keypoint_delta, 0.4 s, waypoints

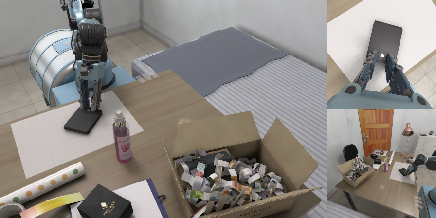R -271 678 835, -10 94 -34, -96 0 29, 31. Camera 1468, 0 64 76, 100 0 0

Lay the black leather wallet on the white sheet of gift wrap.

R500488500515500495486500504
